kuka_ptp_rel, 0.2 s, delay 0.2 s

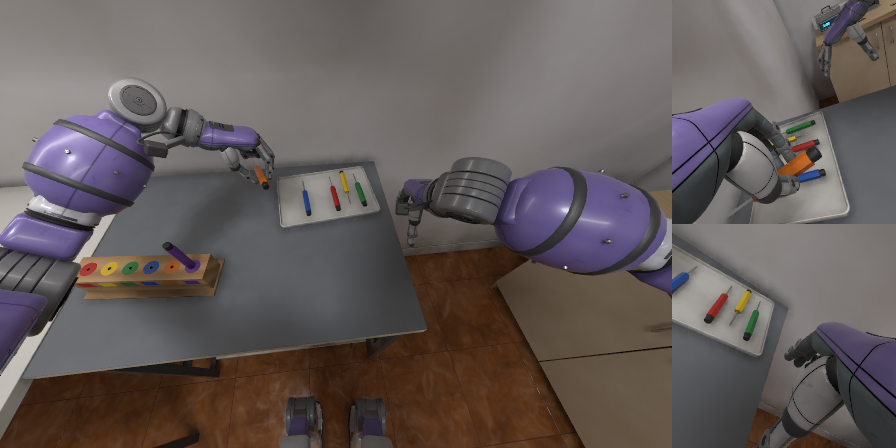R joints 77 55 -69 130 -147 82 -109, 457 -158 915, 0 0 -100, 100 0 0, 96, tips 15 -12 123, 21 106 124, 4 106 125, -13 107 122. L joints 68 42 -29 89 90 -77 -37, 537 170 971, -2 -23 -97, -44 88 -20, 12, tips 15 -33 124, 24 -60 125, 6 -60 125, -10 -42 56. Torso joints 445. Base. Head 0 54. Camera 153 0 1318, 58 0 -81, 0 -100 0

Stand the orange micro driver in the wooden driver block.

L: PTP_REL {A1 -3.85, A2 4.80, A3 4.16, A4 3.52, A5 5.42, A6 3.31, A7 5.09}
L: GRIP(0.3)
